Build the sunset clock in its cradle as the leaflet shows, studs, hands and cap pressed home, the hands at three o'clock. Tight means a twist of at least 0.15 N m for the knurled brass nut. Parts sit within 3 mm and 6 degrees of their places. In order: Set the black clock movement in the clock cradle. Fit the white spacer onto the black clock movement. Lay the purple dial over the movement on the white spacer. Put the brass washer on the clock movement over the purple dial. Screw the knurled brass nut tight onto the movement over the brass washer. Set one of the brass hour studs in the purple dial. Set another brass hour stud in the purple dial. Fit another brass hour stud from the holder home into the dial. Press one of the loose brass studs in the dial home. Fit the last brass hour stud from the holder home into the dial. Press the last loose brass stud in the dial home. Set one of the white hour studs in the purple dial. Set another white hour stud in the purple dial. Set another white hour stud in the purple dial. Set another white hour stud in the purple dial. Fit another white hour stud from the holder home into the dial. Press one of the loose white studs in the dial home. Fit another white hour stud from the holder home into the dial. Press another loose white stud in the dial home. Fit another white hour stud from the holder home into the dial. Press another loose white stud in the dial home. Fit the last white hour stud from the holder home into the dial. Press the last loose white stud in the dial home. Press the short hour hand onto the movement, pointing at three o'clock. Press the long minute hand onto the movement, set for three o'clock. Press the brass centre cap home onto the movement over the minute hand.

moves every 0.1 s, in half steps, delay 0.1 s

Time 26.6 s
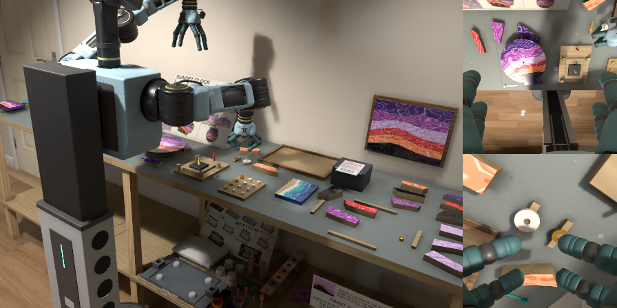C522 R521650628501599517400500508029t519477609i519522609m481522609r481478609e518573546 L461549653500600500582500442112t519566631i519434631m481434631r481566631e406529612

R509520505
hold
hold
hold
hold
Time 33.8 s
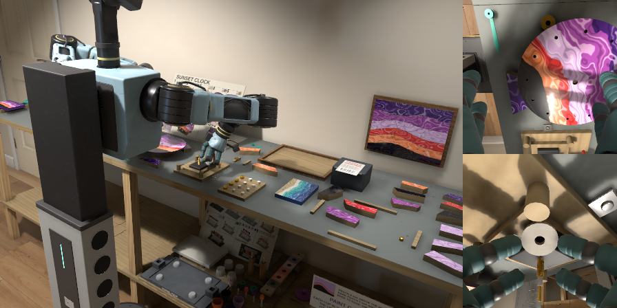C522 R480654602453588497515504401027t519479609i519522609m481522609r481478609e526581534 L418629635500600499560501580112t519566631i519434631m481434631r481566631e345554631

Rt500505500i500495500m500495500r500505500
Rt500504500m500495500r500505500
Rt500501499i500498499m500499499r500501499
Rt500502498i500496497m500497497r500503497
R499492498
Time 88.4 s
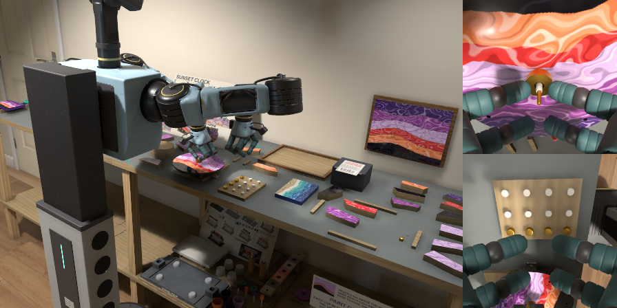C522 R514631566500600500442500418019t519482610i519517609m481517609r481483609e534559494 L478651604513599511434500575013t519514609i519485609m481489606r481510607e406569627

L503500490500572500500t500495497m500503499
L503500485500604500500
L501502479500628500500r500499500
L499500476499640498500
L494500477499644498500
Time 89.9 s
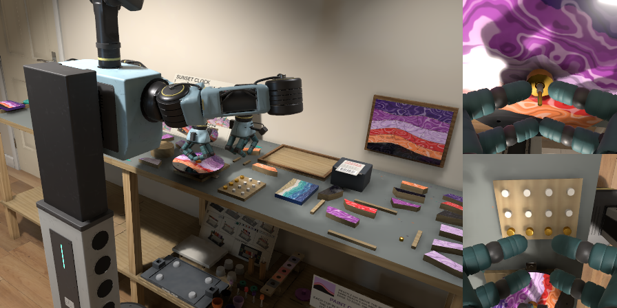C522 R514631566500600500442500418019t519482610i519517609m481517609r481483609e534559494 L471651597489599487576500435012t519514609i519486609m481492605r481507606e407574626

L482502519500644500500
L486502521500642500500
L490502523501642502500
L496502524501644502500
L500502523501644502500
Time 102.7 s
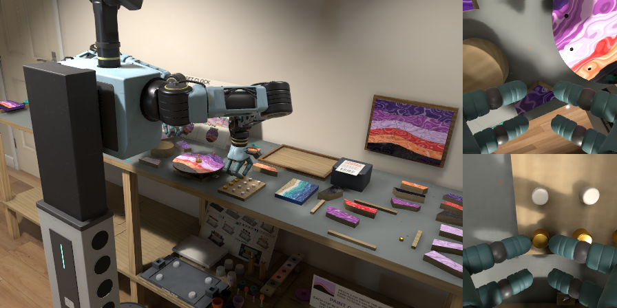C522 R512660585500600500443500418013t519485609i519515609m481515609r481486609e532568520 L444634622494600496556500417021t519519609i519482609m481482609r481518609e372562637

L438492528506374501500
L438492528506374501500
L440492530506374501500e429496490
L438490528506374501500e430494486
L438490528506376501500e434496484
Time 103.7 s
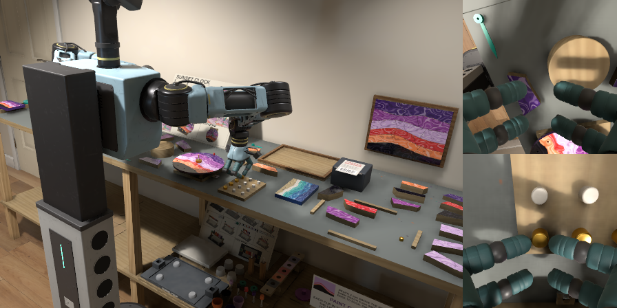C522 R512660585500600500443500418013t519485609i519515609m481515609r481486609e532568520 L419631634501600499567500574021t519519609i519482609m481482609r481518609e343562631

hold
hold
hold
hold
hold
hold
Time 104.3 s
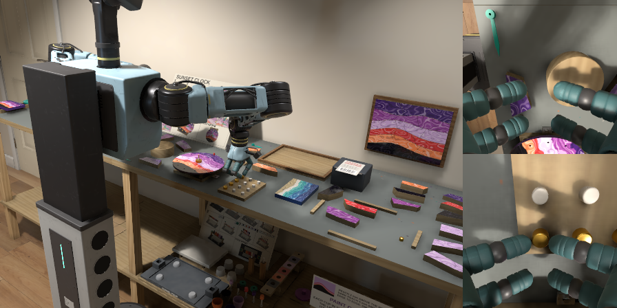C522 R512660585500600500443500418013t519485609i519515609m481515609r481486609e532568520 L417631635500600500558500582021t519519609i519482609m481482609r481518609e342562631

L500500497
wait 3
Rt500505500i500496500m500495500r500504500 L500498497
hold
Rt500505500i500496500m500495500r500505500
Rt500499499i500501500m500495500r500505500
Rt500499499m500495500
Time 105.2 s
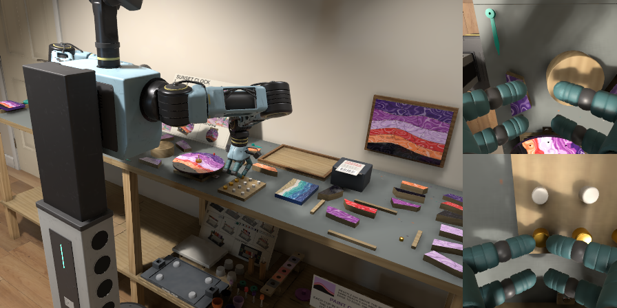C522 R512660585500600500443500418008t519489610i519513609m481510609r481490609e532568520 L418631635500600500558500582021t519519609i519482609m481482609r481518609e342562631

Rm500495500r500505500
Rt500501500i500499500m500500499r500499500
Rt500502499i500496498m500499498r500502498
Rt500503498i500495498m500498497
Rm500497498r500503498
R500496497t500502499
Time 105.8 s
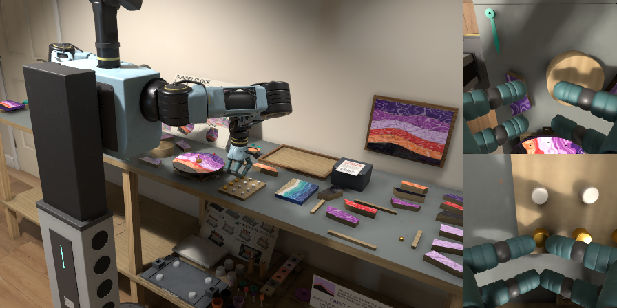C522 R512660585500600500443500418005t519490608i519511608m481506608r481493608e532568520 L418631635500600500558500582021t519519609i519482609m481482609r481518609e342562631

R500488497
R497470500t500502499i500497498m500497498r500503498
R491448502t500503499i500496498m500496498r500504498
R475434510e496468508
R450424524t500501499i500498499m500499499r500501499
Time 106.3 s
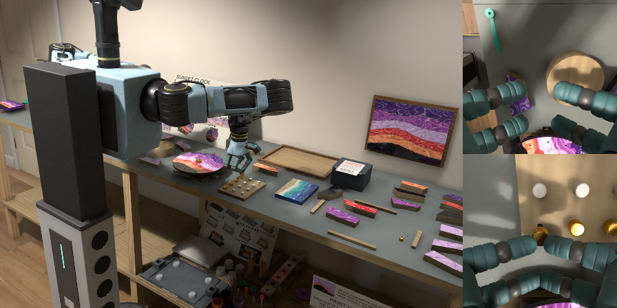C522 R511652586500600501443500418005t519490608i519511608m481506608r481494608e533565519 L418631635500600500558500582021t519519609i519482609m481482609r481518609e342562631

R424432537t500501499
R405452547r500501499
R394470553
R389482557
R389488557m500498499r500502499
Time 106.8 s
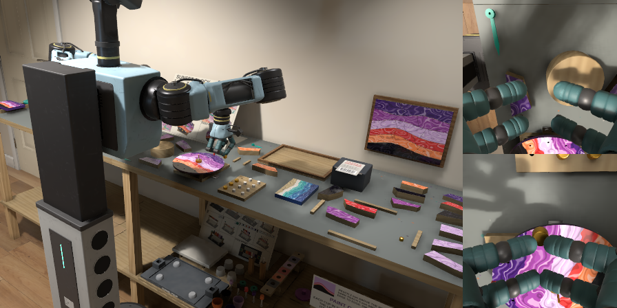C522 R491642596501600500443500418005t519490608i519511608m481506608r481493608e526560534 L418631635500600500558500582021t519519609i519482609m481482609r481518609e342561631

R388490555t500502499i500497498m500497498e440500586
R387490554r500503498e432500585
R388492555t500503499i500496498m500496498r500504498
R390498554t500503498i500495497m500496497r500505497
R394512553i500494496m500495497
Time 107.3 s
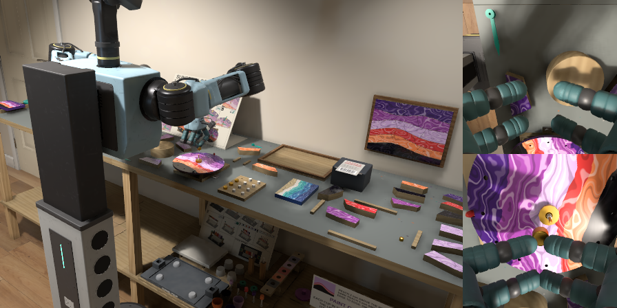C522 R466640609500600499443500418005t519490608i519511608m481506608r481494608e511561552 L417631635500600500558500582021t519519609i519482609m481482609r481518609e342562631

R414526543
R443538527t500504498r500505497
R471534512
R490522503
Rt500503498i500495497r500504498
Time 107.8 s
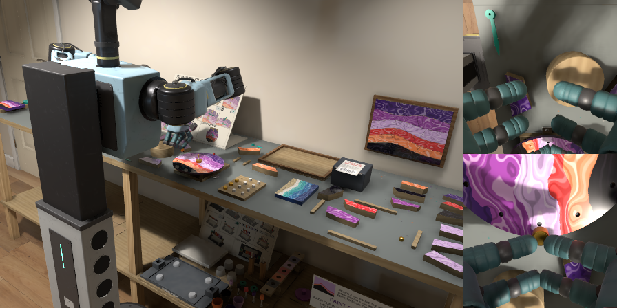C522 R453647616500600500443500418004t519490609i519511608m481506608r481494608e500567560 L417631635500600500558500582021t519519609i519482609m481482609r481518609e342562631

Rt500502499i500497498m500498499r500502499
hold
Rr500502499
hold
hold
R505498496
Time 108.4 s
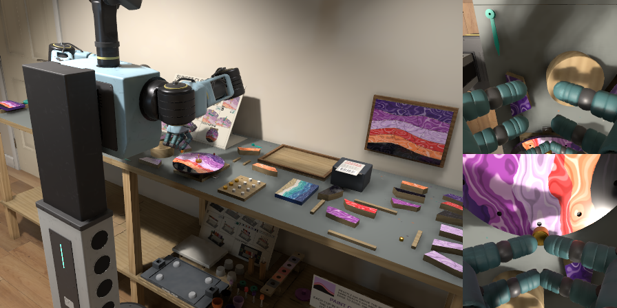C522 R453647616500600500443500418004t519490609i519511608m481506608r481494609e500567560 L417631635500600500558500582021t519519609i519482609m481482609r481518609e342562631

hold
hold
hold
R500500497
R500504497499500496500
R499508498497500492500
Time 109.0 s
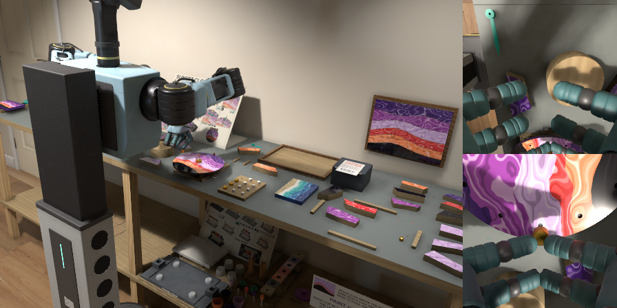C522 R454647616501600500443500418004t519490609i519511608m481506608r481494609e500567560 L417631635500600500558500582021t519519609i519482609m481482609r481518609e342562631

R499512498497500490500
R499512498498500491500
R500512497498500494500
R500510497
R500508497
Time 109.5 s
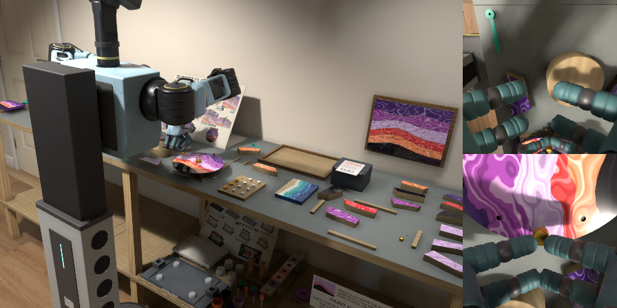C522 R454650616506600498443502418004t519490609i519511608m481506608r481494609e496568562 L417631635500600500558500582021t519519609i519482609m481482609r481518609e342562631

R500506497
R500504497
R500502497
R500502497
hold
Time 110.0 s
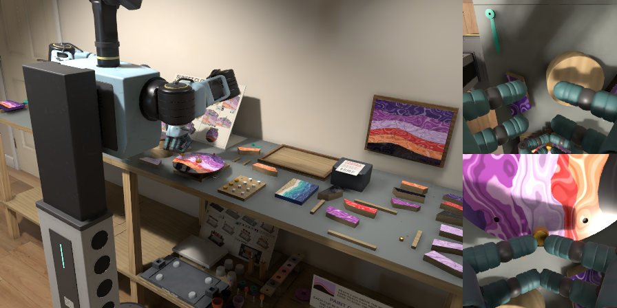C522 R454651616506600497443501418004t519490609i519511608m481506608r481494609e496569562 L417631635500600500558500582021t519519609i519482609m481482609r481518609e342562631

R500502497
R500504497
R500504497
R500504497
hold
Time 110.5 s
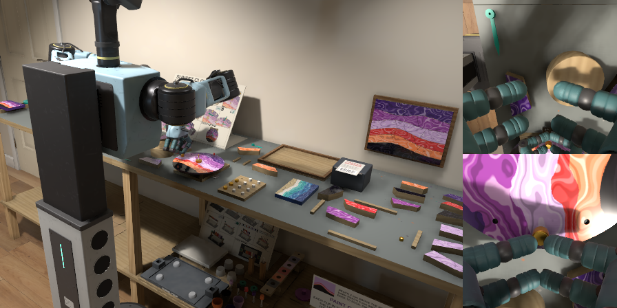C522 R454652616506600497443501418004t519490609i519511608m481506608r481494609e496569563 L417631635500600500558500582021t519519609i519482609m481482609r481518609e342562631

Ri500498499
hold
hold
Rt500501499i500499499m500499499r500501499 Lt500496500i500505500m500505500r500495500
R500498497t500500499i500499500m500499500r500501500
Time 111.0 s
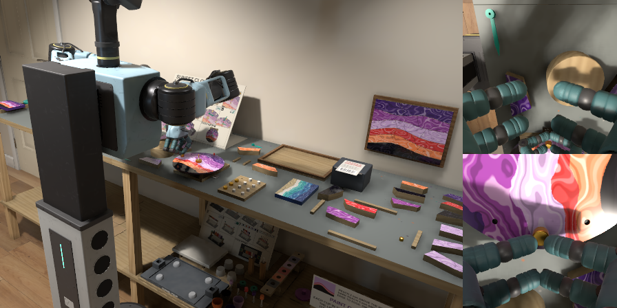C522 R454652616506600497443502418005t519490609i519511609m481506608r481493609e496569563 L417631635500600500558500582019t519518609i519482609m481483609r481518609e342562631

Rt500498500i500502500m500502500r500498500 Lt500496500r500495500
R502494496t500495500i500504500m500504500r500496500 Lt500496500i500505500m500505500r500495500
R505478493i500505500m500508500r500492500 Lt500496500i500505500m500505500r500495500
R514460489i500502500 Lt500496500i500505500m500505500r500495500
R541452468 Lt500496500i500505500m500505500r500495500
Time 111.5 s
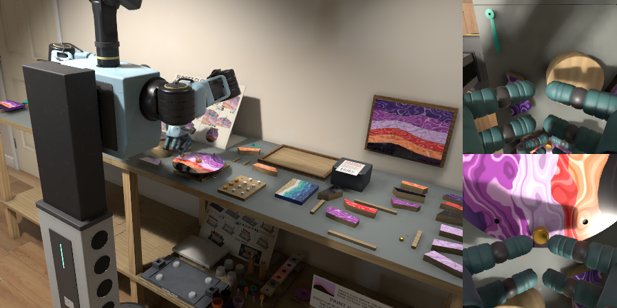C522 R454649615506600498443502418013t519486609i519515609m481513609r481487609e498567562 L417631635500600500558500582005t519511609i519490609m481490609r481510609e342562631

R569458448501500502500 Lt500496500i500505500m500505500r500495500
R591472431 Lt500496500i500505500m500504500r500495500
R603486424501500504500 Lt500496500r500497500
R606494421501500504500 Lt500498498i500504497m500505496r500495496
R606498421e581482406 Lt500499499i500503498m500504498r500496498
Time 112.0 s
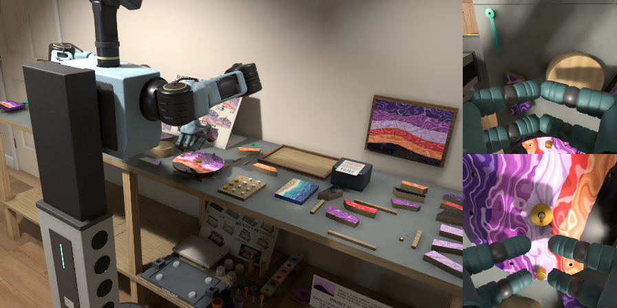C522 R473643602504600500443502418013t519485609i519515609m481515609r481485609e517561547 L418631635500600500558500582000t519507609i519494609m481494610r481506610e342562631

R603500421500500503500e570486404 Lt500499499m500504498r500496498
R605502420498500504500e563490396
R605506420499500506500 Lm500503498r500497498
R605512423
R592536430500500503500
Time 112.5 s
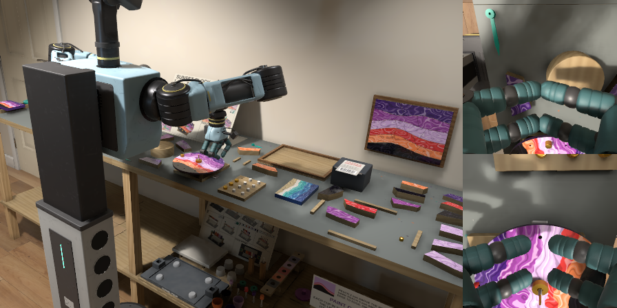C522 R496644585500600501443501418013t519485609i519515609m481515609r481485609e531559523 L418631635501600500558500582000t519507609i519495609m481494610r481506610e342562631

R578558441 Li500502498r500498497
R550568460 Lt500499499m500502497
R527562479
R508550491 Lm500502498r500498498
R502536496
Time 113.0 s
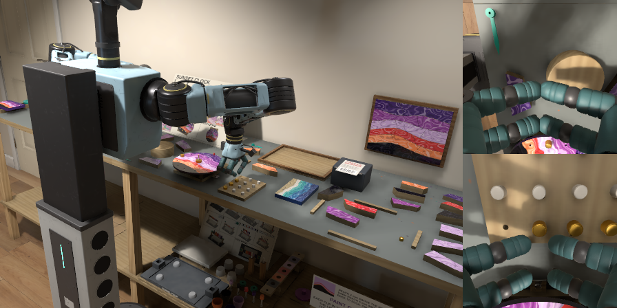C522 R507657577500600500443500418013t519485609i519515609m481515609r481485609e534565515 L418631635500600500558500582000t519507609i519494609m481494609r481506609e342562631

R499520498
Lm500502499
R499502498
Li500501499
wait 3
Lm500501498
R499498498 Lr500499498
hold
Lr500499499
hold
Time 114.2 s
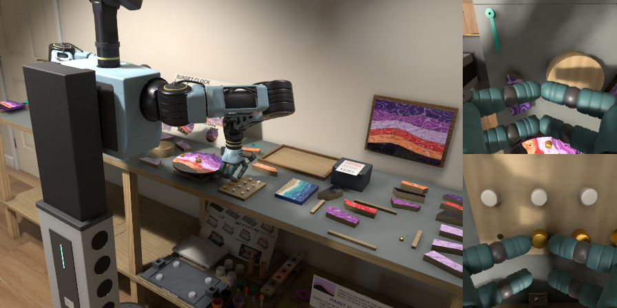C522 R507660577500600500443500418013t519485609i519515609m481515609r481485609e534567516 L418631635500600500558500582000t519507609i519494609m481493608r481507608e342562631

R499500498
hold
Rt500504500i500496500m500495500r500505500
Lr500498499
Rt500505500i500496500m500495500r500505500
Rt500499500i500501500m500495500r500505500
Ri500501500m500495500r500505500
Rm500495500r500505500
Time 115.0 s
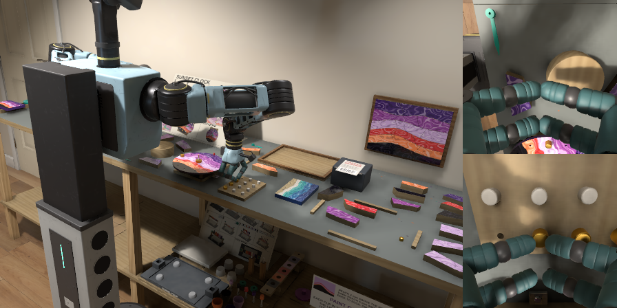C522 R507659578500600500443500418008t519488609i519513609m481508609r481491609e534567516 L418631635500600500558500582000t519507609i519494609m481493608r481506608e342562631

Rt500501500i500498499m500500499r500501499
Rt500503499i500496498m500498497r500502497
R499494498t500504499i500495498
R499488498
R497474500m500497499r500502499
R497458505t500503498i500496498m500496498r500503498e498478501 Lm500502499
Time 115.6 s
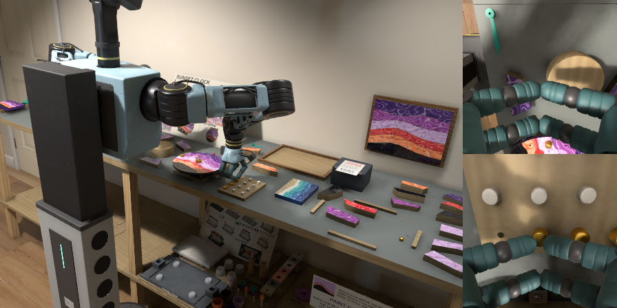C522 R507658577500600500443500418005t519490609i519511608m481506608r481493608e534566516 L418631635500600500558500582000t519507609i519494609m481493608r481506608e342562631

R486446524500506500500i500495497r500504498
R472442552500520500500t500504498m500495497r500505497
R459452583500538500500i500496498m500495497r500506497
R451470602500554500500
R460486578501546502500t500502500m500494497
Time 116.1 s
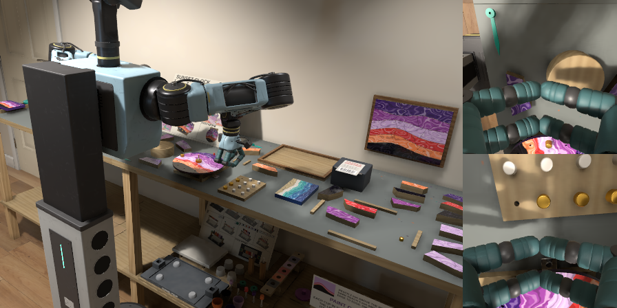C522 R502648588500600500431500427000t519493607i519506606m481506608r481494608e530562527 L418631635500600500558499582000t519507609i519494609m481493608r481506608e342561631

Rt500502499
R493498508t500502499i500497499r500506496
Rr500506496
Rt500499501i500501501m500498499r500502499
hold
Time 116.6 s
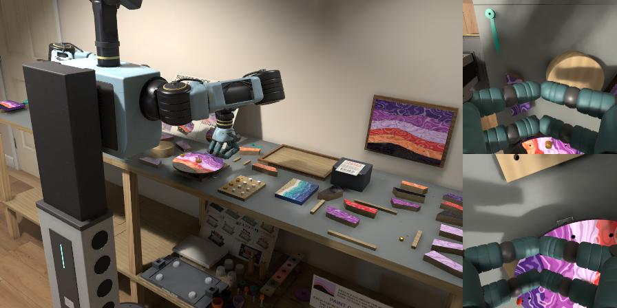C522 R498647596500600500421500439000t519493607i519506607m481505609r481494608e528562531 L418631635500600500558499582000t519507609i519494609m481493608r481506608e342561631

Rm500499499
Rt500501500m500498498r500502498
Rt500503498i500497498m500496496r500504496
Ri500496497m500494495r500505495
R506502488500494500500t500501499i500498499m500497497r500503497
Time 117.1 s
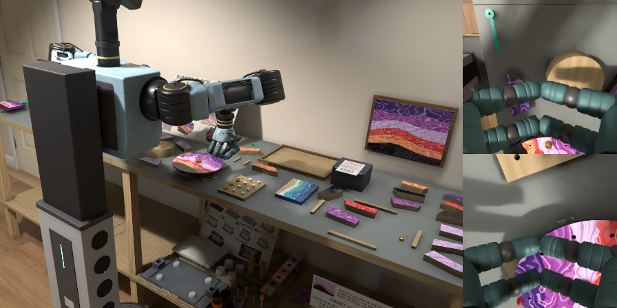C522 R498647596500600500421500439000t519494608i519507607m481506608r481494608e528562531 L418631635500600500558500582000t519507609i519494609m481493608r481506608e342561631

R515508473500488500500t500495501i500504501m500505500r500495500
R524516456500476500500t500491502i500509502m500512501r500489501
R531522440500466500500t500491501i500510502m500512501r500488501
R533524436499462498500
R533526441499462498500r500496500
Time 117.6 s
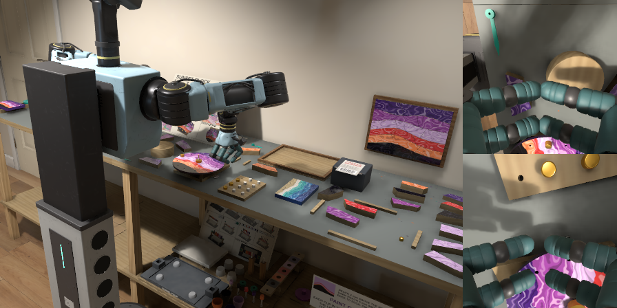C522 R503650588500600500431500427013t519485609i519514609m481516609r481484609e532563522 L418631635500600500558500582000t519507609i519494609m481493608r481506608e342561631

R527530451499472498500i500501500m500501500r500499500
R523536459
R515536470m500499500r500501500
R508534484 Li500502498
R501524492500500500500
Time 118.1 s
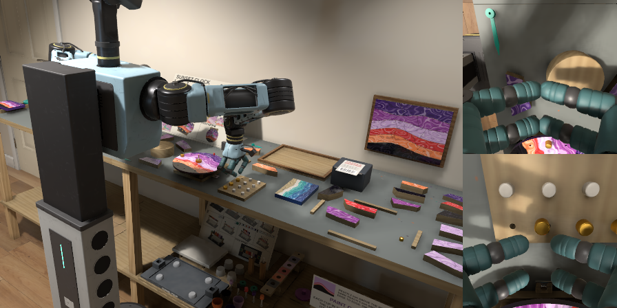C522 R508657579500600500443500418017t519484609i519517609m481518609r481482609e534566516 L418631635500600500558500582000t519507609i519494609m481493608r481506608e342561631

Rm500499500r500501500
Li500502499
hold
hold
Rt500505500i500495500m500495500r500505500
hold
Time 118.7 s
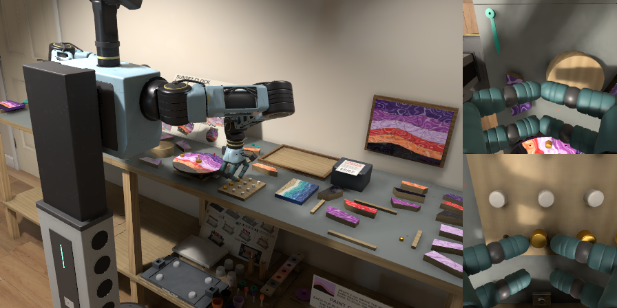C522 R508659578500600500443500418015t519485609i519516609m481516609r481484609e534567516 L418631635500600500558500582000t519507608i519494609m481493608r481506608e342561631

Rt500505500i500495500m500495500r500505500
Rt500505500i500495500m500495500r500505500
Rt500499500i500495500m500495500r500505500
Ri500501500m500495500r500505500
Ri500501499m500495500r500505500
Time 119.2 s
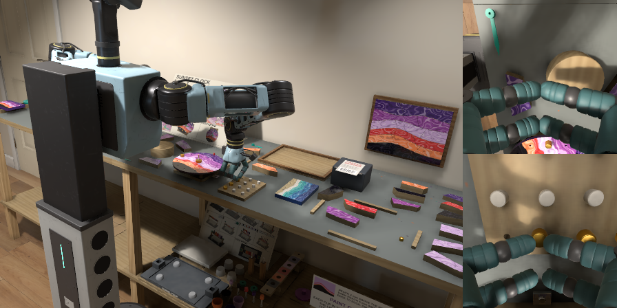C522 R508659578500600500443500418006t519488609i519510609m481508609r481492609e534567516 L418631635500600500558499582000t519507608i519494609m481493608r481506608e342561631

Rt500501500i500499499m500500499r500500499
Rt500503499i500495498m500498498r500501498
Ri500494497m500498497r500502497
R499498498i500495498
R500492500t500503498m500497498r500503498
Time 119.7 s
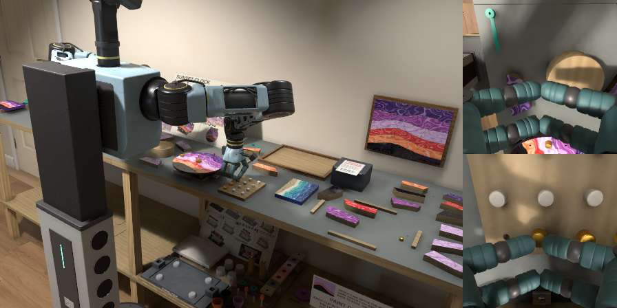C522 R508659578500600500443500418005t519489609i519509608m481507608r481493607e534567516 L418631635500600500558499582000t519507608i519494609m481493608r481506608e342561631

R498480501i500495497
R497462505t500504498i500494496m500496498r500504498
R489450519500504500500i500494497m500495498r500505498e496474511
R476444544500518500500t500502499m500495497
R473456549500522500500t500503503i500499503m500498502r500502502
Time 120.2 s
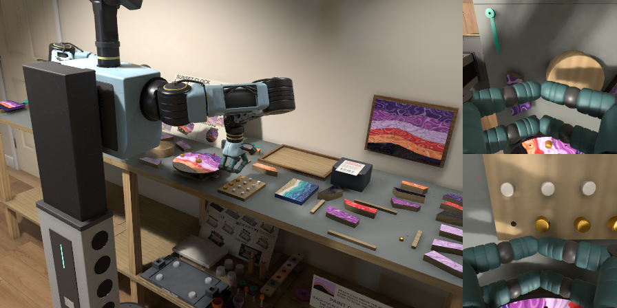C522 R507651582500600500440500420000t519492607i519505607m481506608r481494608e533563518 L418631635500600500558500582000t519507608i519494609m481493608r481506608e342562631

R480474533500516500500t500503502m500498501
Rt500504502
R498498501t500501499i500497499m500496498r500504498
R500500497t500502498i500495497m500495497r500505497
hold
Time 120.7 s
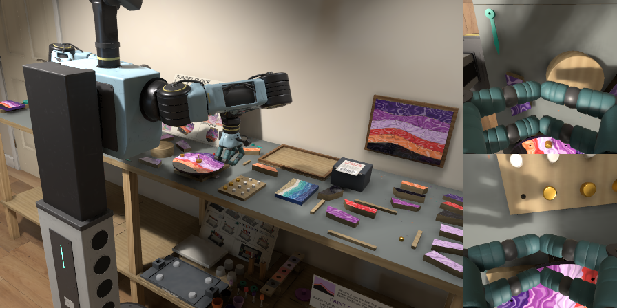C522 R504648586500600500435500424000t519493610i519506610m481506610r481494610e532562522 L418631635500600500558500582000t519507608i519494609m481493608r481506608e342562631

Lt500500499
Rt500502498i500497497m500496497r500504497
Rt500501498
Rm500497497r500503497 Lt500499500i500501499
hold
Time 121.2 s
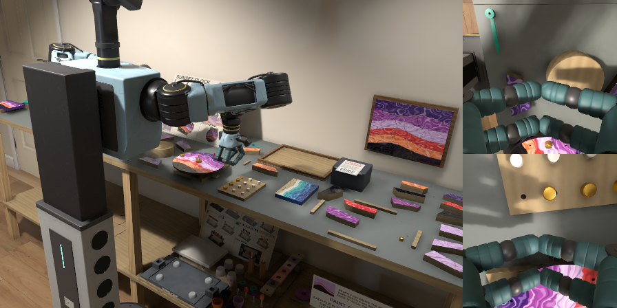C522 R504648586500600500435500424000t519493609i519505609m481506610r481494610e532562522 L418631635500600500558500582000t519508608i519495609m481493608r481506608e342562631

Ri500498498
hold
Rt500501499m500498498r500502498
Li500502499
hold
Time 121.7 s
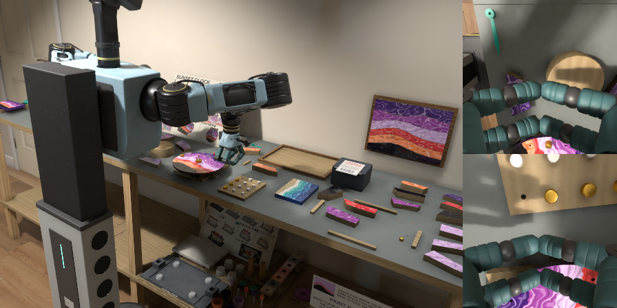C522 R504648586500600500435500424000t519492609i519505609m481506610r481494609e532562522 L418631635500600500558500582000t519508609i519494609m481493608r481506608e342562631

R499498498m500498498r500502498
hold
Rt500501499i500499499
hold
R502500496504500505500t500500499i500500499m500499498r500500498
